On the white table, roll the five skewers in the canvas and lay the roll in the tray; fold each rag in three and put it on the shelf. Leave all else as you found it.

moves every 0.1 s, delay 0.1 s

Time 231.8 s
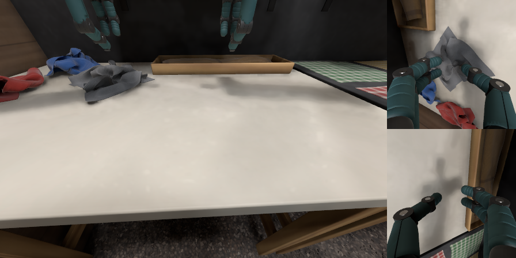C540 R513507334498591542495458590033t500475646i512524647m488524647e589467297 L448507333497591542505542409033t500525645i512476646m488476646e383460278 E497540

B499528500
B499524500
B499519500
B499515500
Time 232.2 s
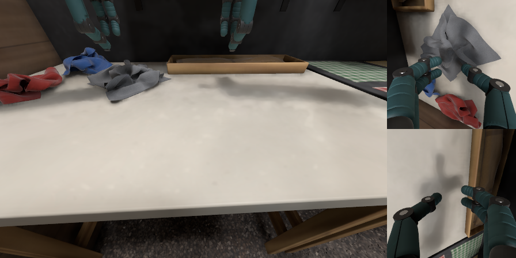C540 R518508335498591542495458590033t500475646i512524647m488524647e593469297 L453508334498591542504542409033t500525645i512476646m488476646e386462280 E497540

B499510500
hold
hold
L502500500
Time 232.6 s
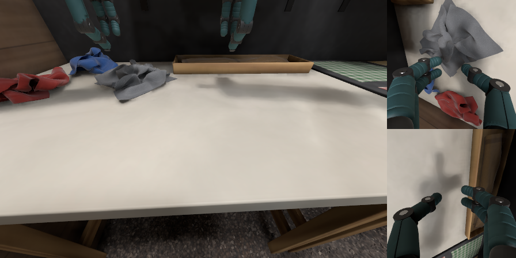C540 R522506336498591542495458590033t500475646i512524647m488524647e597467298 L457506335498591542505542409033t500525645i512476646m488476646e390460280 E497540

hold
hold
hold
R500493500501500500500e498502498 L500493500501500500500e501503499
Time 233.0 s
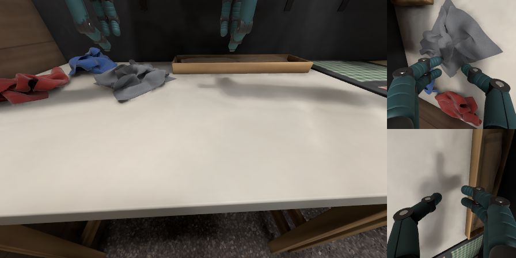C540 R522506336498591542495458590033t500475646i512524647m488524647e596467298 L457506335498591542505542409033t500525645i512476646m488476646e390460280 E497540

R500482500e496500495 L500482500e503502496
R500473500502500500500e494493491 L500472500502500500500e506496494
R500471500e494490489 L500471500e507493492
R500474499e493490487 L500475500e509493491
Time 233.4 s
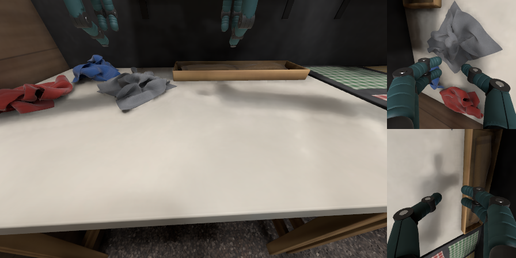C540 R520497336497589545495455589033t500475646i512524647m488524647e592467296 L455497335498590545505545411033t500525645i512476646m488476646e390461278 E497540

R500482500e493492485 L500482500e510495489
R500494500498500500500e493496482 L500493500499500500500e510499487
R500506500497500500500e493507486 L500506500498500500500e509508491
R500508500e496510494 L500509500498500500500e505510497
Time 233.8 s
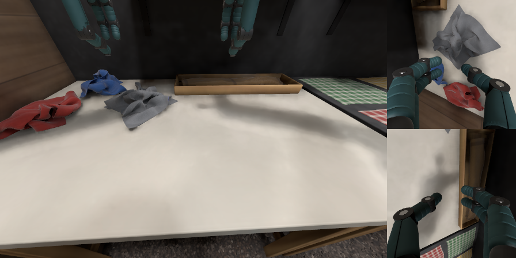C540 R519509333497590543495457590033t500475646i512524647m488524647e588482286 L454509332498590543505543410033t500525645i512476646m488476646e393477270 E497540

R500507500
hold
L500496500
Rt500498500i500502500m500502500 L500499499t500502500i500498500m500498500
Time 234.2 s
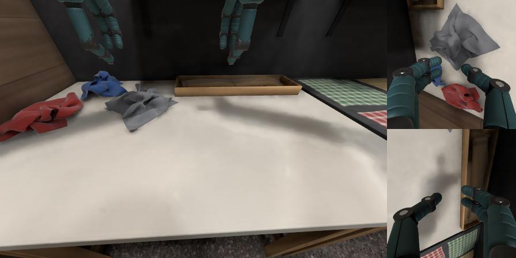C540 R519512333498591542495458590033t500475646i512524647m488524647e587485286 L454512332498591542505542409033t500526645i512476646m488476646e394480270 E497540

R500501498499498499500 L500504498498500500500
R501504495497496499500e504494500 L501510495495500500500
R502509491494495498500e507490500 L503518491492501500500
R502512488492493498500e505494500 L505524488490502500500
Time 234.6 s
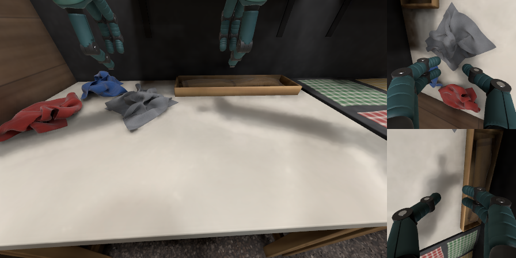C540 R520516330497593536488464592036t500473646i512526647m488526647e589483286 L455518329498594534504534406037t500527645i512474646m488474646e394482271 E497540

R502513487491491497500 L505527487489501500500
R502514487490491497500 L505527487488501500500
R502513487490491497500 L505527487488502500500
R502514487491491497500e502497499 L505528486488502500500
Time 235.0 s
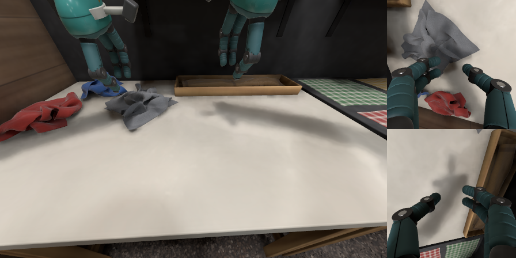C540 R520522324498598522474478594036t500473646i512526647m488526647e590484285 L457531323499599516502516401037t500527645i512474646m488474646e397487271 E497540

R502514487491491497500e503492500 L505528486489501499500
R502512488491491498500e502495500 L505526487489501499500
R502511490493493498500 L504521490491501500500
R501507494496496498500 L502513494494501500500
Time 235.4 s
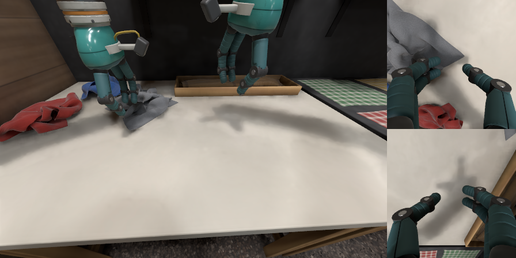C540 R521527319499599510462490592037t500473646i512526647m488526647e591483285 L459541317499600501500501400037t500527645i512474646m488474646e400492271 E497540

R500502497498498499500 L501506497
hold
hold
R500500500
hold
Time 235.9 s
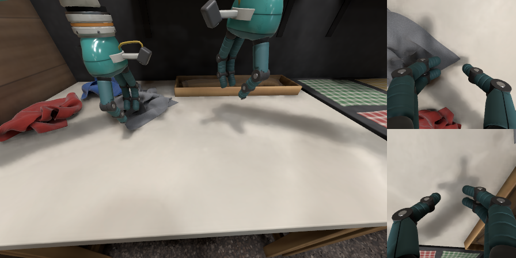C540 R521528318500600509461491592037t500473646i512526647m488526647e590483285 L459542317500600500500500400037t500527645i512474646m488474646e401493271 E497540

hold
L500501500
L500503500500499500500
L500507499500498500500
L500509499501498500500
L500509498501498500500
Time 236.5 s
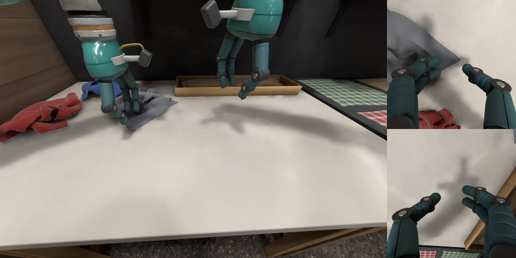C540 R521528318500600509461491592037t500473646i512526647m488526647e590483285 L459545316500600501502501400037t500527645i512474646m488474646e401494270 E497540

L500509498
L500509499501498500500
L500510499
L500510499500499500500
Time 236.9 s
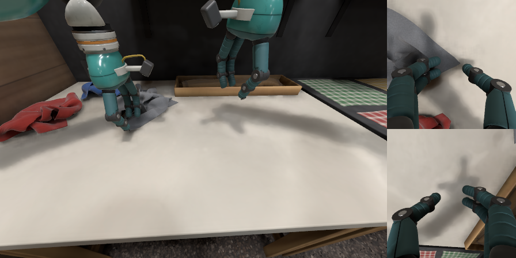C540 R521528318500600509461491592037t500473646i512526647m488526647e590483285 L459549316500600502505502400037t500527645i512474646m488474646e400497269 E497540

L500509500
L500507500
L500505500
hold
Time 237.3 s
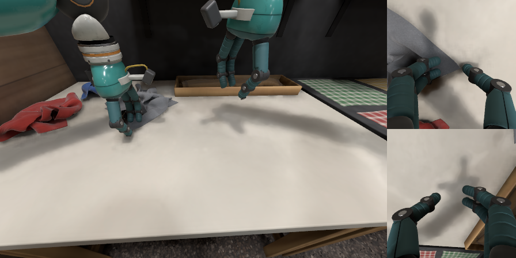C540 R521528318500600509461491592037t500473646i512526647m488526647e590483285 L459552316500600501505501400037t500527645i512474646m488474646e401498269 E497540

hold
Lt500496500i500504500m500504500
hold
Lt500496500i500504500m500504500
Lt500495500i500504500m500504500
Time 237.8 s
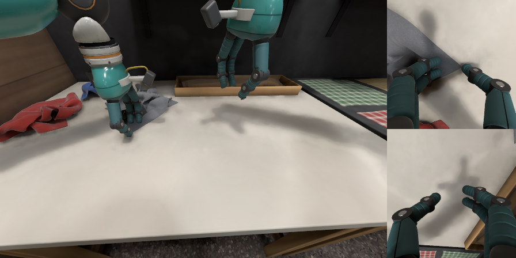C540 R521528318500600509461491592037t500473646i512526647m488526647e590483285 L459552316500600501505501400031t500525645i512477646m488477646e401498269 E497540

Li500504500m500504500
Lt500496500i500504500m500504500
Lt500495500i500504500m500504500
Li500504500m500504500
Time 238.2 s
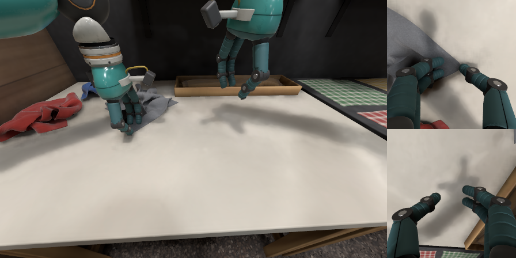C540 R521528318500600509461491592037t500473646i512526647m488526647e590483286 L460552316500600501505501400023t500521645i512481646m488481646e401498269 E497540

Lt500495500i500504500m500504500
Lt500495500i500504500m500504500
Li500504500m500504500
Lt500495500i500504500m500504500
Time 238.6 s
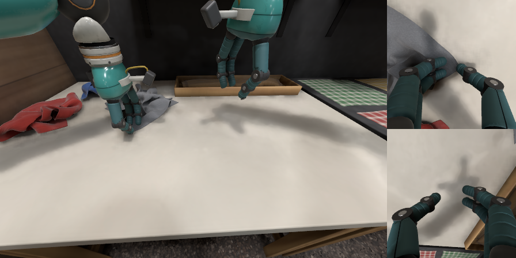C540 R521528318500600509461491592037t500473646i512526647m488526647e590483286 L460552316500600502505502400014t500515645i512485646m488485646e401498269 E497540

Lt500495500i500504500m500504500
Lt500495500i500504500m500504500
Lt500495500i500504500m500505500
Lt500495500i500504500
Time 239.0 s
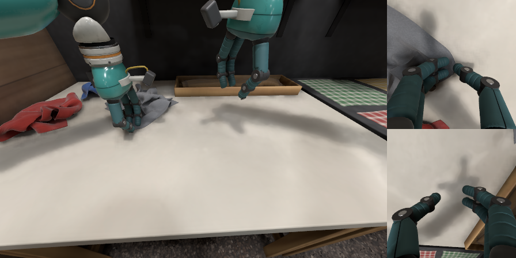C540 R521528318500600509461491592037t500473646i512526647m488526647e590483285 L460552316500600502505502400004t500510645i512489646m488489646e401498269 E497540

Lt500495500i500504500m500505500
Lt500495500i500505500m500505500
Lt500495500i500505500m500505500
Li500505500m500506500
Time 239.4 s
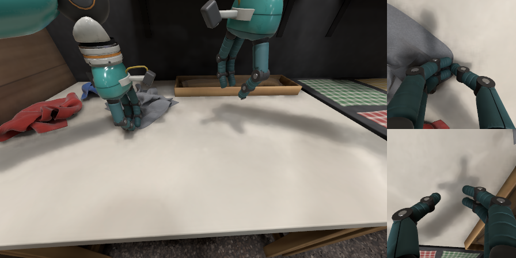C540 R521528318500600509461491592037t500473646i512526647m488526647e590483285 L460552316500600502505502400000t500505646i512494647m488492647e401498269 E497540

Li500505500m500501499
Li500501500m500503499
Lt500487494i500508496m500510495
Lt500479488i500514492m500518492
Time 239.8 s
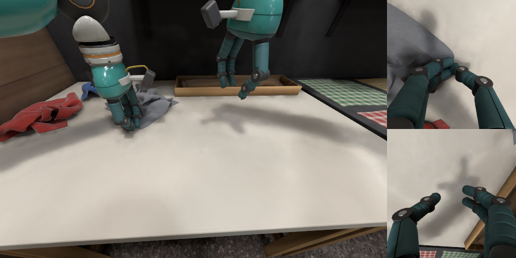C540 R521528318500600509461491592037t500473646i512526647m488526647e590483285 L460552316500600502505502400000t500505647i512496647m488492648e401498269 E497540

Lt500474483i500519489m500523488
hold
L500501500t500480486m500517491
L500500501t500482488m500510494
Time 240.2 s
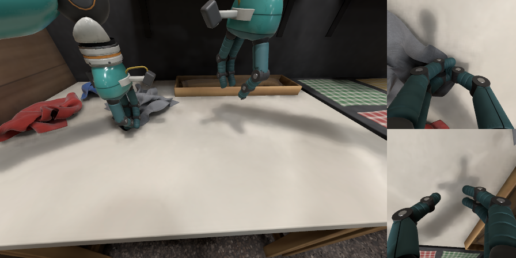C540 R521528318500600509461491592037t500473646i512526647m488526647e590483285 L459552316500600502505502400000t500496642i512499645m488504642e401498269 E497540

hold
hold
Li500516492
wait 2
L500500501
hold
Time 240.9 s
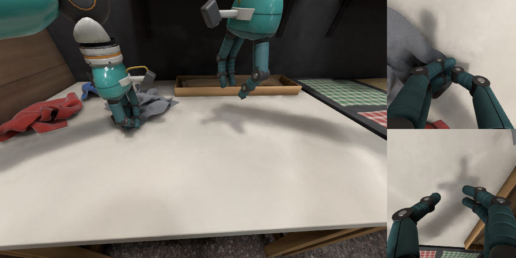C540 R521527318500600509461491592037t500473646i512526647m488526647e590483285 L459552316500600502505502400000t500496642i512499645m488504642e401498269 E497540

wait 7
L500499500
L500496499
L500493497
L500491496
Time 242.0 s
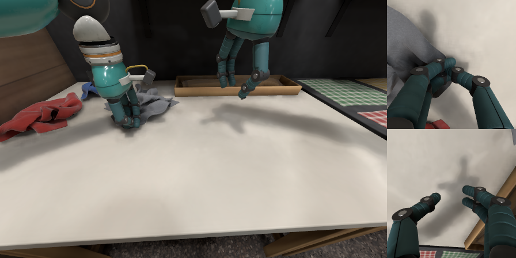C540 R521527318500600509461491592037t500473646i512526647m488526647e590483285 L460551315500600502505502400000t500496642i512499645m488504642e401497269 E497540

L500490495
L501490494
L501491493
L501492492
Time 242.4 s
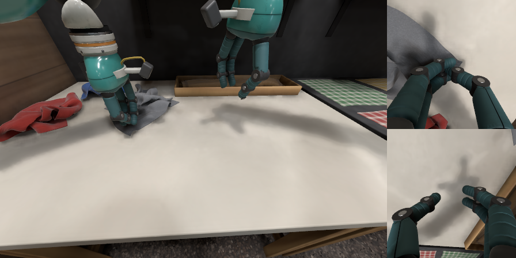C540 R521527318500600509461491592037t500473646i512526647m488526647e590483285 L460547313500600502505502400000t500496642i512499645m488504642e399496269 E497540

L502492492
L502492492
L501494494t500509503i500497502m500492504
L500496496i500496502m500491505
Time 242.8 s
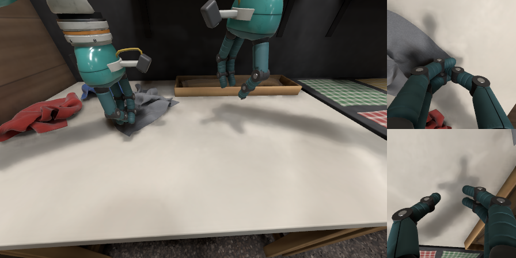C540 R521527318500600509461491592037t500473646i512526647m488526647e590483285 L460543310500600502505502400000t500497643i512498645m488504643e398495268 E497540

Lt500509502
Li500497501m500492503
hold
Lt500505502
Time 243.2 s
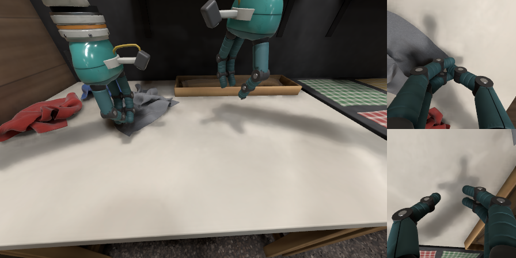C540 R521528318500600509461491592037t500473646i512526647m488526647e590483285 L460543309500600502505502400000t500500642i512498646m488504643e398495268 E497540

Lt500505502i500498501
Lt500505502
Lt500506501i500497501
Lm500491504
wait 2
L500501501t500508502i500494502m500487505
L500502502t500518503i500484503m500478506
L500503503501500500500t500529503i500477503m500469506
L500503504i500474502m500463506
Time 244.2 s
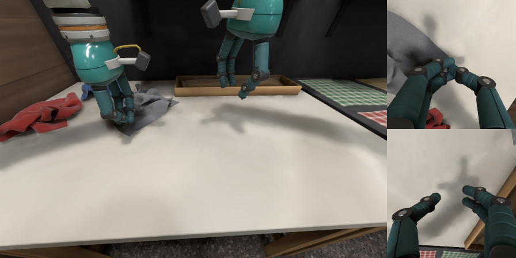C540 R521528318500600509461491592037t500473646i512526647m488526647e590483285 L460543310500600502505502400000t500505641i512490647m488503642e398495268 E497540

L500504505t500521502i500483500m500474502
L500504505t500509500i500491499m500489499
L499504505501500500500t500503500m500497499
L500503505i500500499m500500499
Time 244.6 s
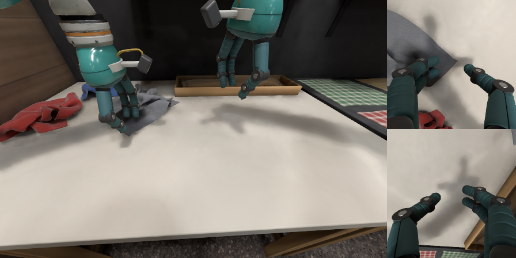C540 R521528318500600509461491592037t500473646i512526647m488526647e590483285 L460545312500600503505503400046t500532645i512470648m488469647e399496269 E497540

L500504505t500499501m500501500
L500504505501500500500t500498501i500501500
L500504505i500501500m500501500
L500504504m500501500
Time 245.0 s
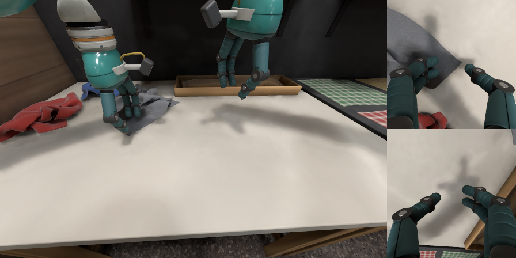C540 R521528318500600509461491592037t500473646i512526647m488526647e590483285 L460546314500600504505504400044t500531645i512471647m488470647e400496269 E497540

L500503504
Lm500501500
L500500501t500499500i500501499m500502499
hold
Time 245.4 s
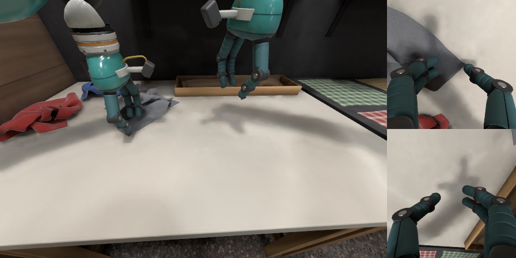C540 R521527318500600509461491592037t500473646i512526647m488526647e590483285 L460548315500600504505504400041t500530646i512472647m488472647e400497269 E497540

hold
L499501501
L499502502
L499504503
L499505503
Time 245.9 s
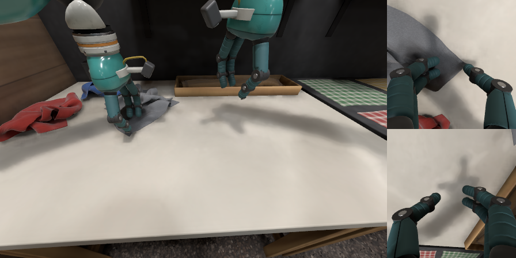C540 R521528318500600509461491592037t500473646i512526647m488526647e590483285 L460549317500600504505504400040t500529646i512472646m488473646e400497269 E497540

L499506503
L499506503
L500506502
L500506501
